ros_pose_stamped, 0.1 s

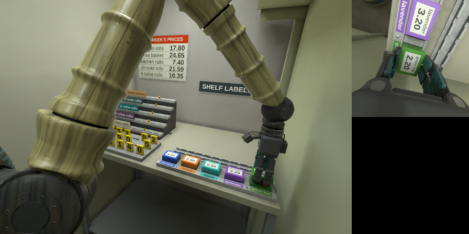R 168 -801 904, -1 0 -100, 77 -64 0, 51. Camera -212 -367 1249, 92 -26 -30, -26 -96 4
pose: {position: {x: 0.1677, y: -0.8009, z: 0.9042}, orientation: {x: -0.905, y: -0.425, z: 0.002, w: 0.002}}
gripper: {position: 0.0510}

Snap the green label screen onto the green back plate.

pose: {position: {x: 0.1658, y: -0.8005, z: 0.9025}, orientation: {x: -0.903, y: -0.429, z: 0.003, w: 0.002}}
gripper: {position: 0.0413}
